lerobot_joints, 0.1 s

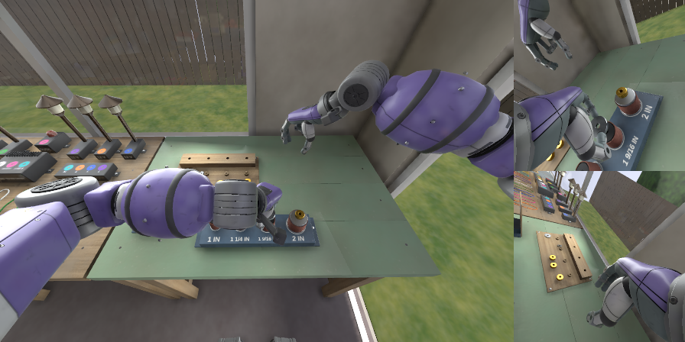R joints 98 47 -72 102 73 -62 14, 549 -115 204, 1 1 -100, 76 65 1, 48, tips 15 15 124, 24 78 125, 6 79 125, -10 40 66. L joints 82 30 -86 129 28 -82 66, 378 -32 96, 0 0 -100, -86 50 0, 20, tips 17 -23 107, 17 -70 107, 6 -45 63, -10 -42 56. Torso joints 462. Base. Head 0 48. Camera 151 0 527, 67 0 -74, 0 -100 0
{"right_j1.pos": 97.5, "right_j2.pos": 47.4, "right_j3.pos": -72.2, "right_j4.pos": 102.0, "right_j5.pos": 73.3, "right_j6.pos": -62.0, "right_j7.pos": 13.7, "right_grip.pos": 50, "right_thumb_x.pos": 15.1, "right_thumb_y.pos": 15.1, "right_thumb_z.pos": 124.3, "right_index_x.pos": 23.9, "right_index_y.pos": 78.2, "right_index_z.pos": 125.1, "right_middle_x.pos": 6.3, "right_middle_y.pos": 78.6, "right_middle_z.pos": 125.1, "right_ring_x.pos": -9.9, "right_ring_y.pos": 40.5, "right_ring_z.pos": 65.8, "left_j1.pos": 81.6, "left_j2.pos": 29.7, "left_j3.pos": -85.5, "left_j4.pos": 129.1, "left_j5.pos": 28.3, "left_j6.pos": -82.3, "left_j7.pos": 66.0, "left_grip.pos": 20, "left_thumb_x.pos": 17.2, "left_thumb_y.pos": -22.7, "left_thumb_z.pos": 106.6, "left_index_x.pos": 17.3, "left_index_y.pos": -69.9, "left_index_z.pos": 107.2, "left_middle_x.pos": 6.2, "left_middle_y.pos": -44.7, "left_middle_z.pos": 63.1, "left_ring_x.pos": -9.8, "left_ring_y.pos": -42.3, "left_ring_z.pos": 55.6, "t1.pos": 462.0, "forward.pos": 0.0, "left.pos": 0.0, "turn_left.pos": 0.0, "pan.pos": -0.1, "tilt.pos": 48.0}

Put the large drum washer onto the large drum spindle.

{"right_j1.pos": 97.5, "right_j2.pos": 47.4, "right_j3.pos": -72.2, "right_j4.pos": 102.0, "right_j5.pos": 73.3, "right_j6.pos": -62.0, "right_j7.pos": 13.7, "right_grip.pos": 50, "right_thumb_x.pos": 15.2, "right_thumb_y.pos": 15.0, "right_thumb_z.pos": 124.3, "right_index_x.pos": 23.8, "right_index_y.pos": 77.7, "right_index_z.pos": 125.1, "right_middle_x.pos": 6.3, "right_middle_y.pos": 77.8, "right_middle_z.pos": 125.1, "right_ring_x.pos": -9.9, "right_ring_y.pos": 40.0, "right_ring_z.pos": 65.2, "left_j1.pos": 81.2, "left_j2.pos": 29.6, "left_j3.pos": -85.5, "left_j4.pos": 128.3, "left_j5.pos": 28.3, "left_j6.pos": -82.1, "left_j7.pos": 66.1, "left_grip.pos": 5, "left_thumb_x.pos": 17.4, "left_thumb_y.pos": -26.3, "left_thumb_z.pos": 105.0, "left_index_x.pos": 18.0, "left_index_y.pos": -65.1, "left_index_z.pos": 105.7, "left_middle_x.pos": 6.3, "left_middle_y.pos": -44.8, "left_middle_z.pos": 63.0, "left_ring_x.pos": -9.8, "left_ring_y.pos": -42.4, "left_ring_z.pos": 55.5, "t1.pos": 462.0, "forward.pos": -0.2, "left.pos": 0.2, "turn_left.pos": 0.0, "pan.pos": 0.0, "tilt.pos": 47.9}
